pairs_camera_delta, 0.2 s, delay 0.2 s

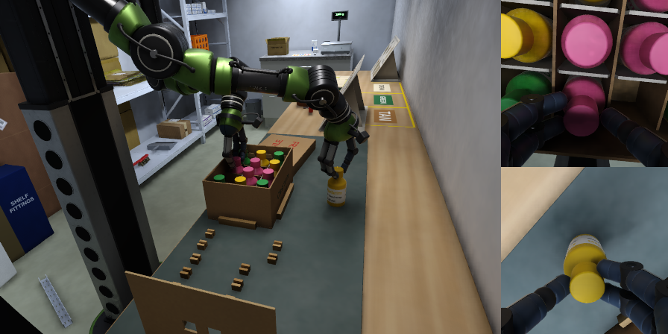R 228 7 800, 7 89 45, -86 28 -43, 20, tips 0 -19 145, 12 19 146, -12 18 147. L -43 -21 883, 7 88 47, -32 46 -82, 29, tips 0 23 145, 12 -23 146, -12 -23 147. Base. Camera 496, -7 -89 -45

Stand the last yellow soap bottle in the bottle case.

R: position x=-20 y=-40 z=-17 rotation rx=+0.2 ry=+4.9 rz=-10.2 grip=-15 thumb thumb_x=+0 thumb_y=+10 thumb_z=-4 index index_x=+0 index_y=-9 index_z=-2 middle middle_x=+0 middle_y=-10 middle_z=-3 | L: position x=+12 y=-47 z=-5 rotation rx=-2.7 ry=-6.7 rz=-0.6 grip=+2 thumb thumb_x=+0 thumb_y=+1 thumb_z=+0 index index_x=+0 index_y=+0 index_z=+0 middle middle_x=+0 middle_y=-1 middle_z=+0
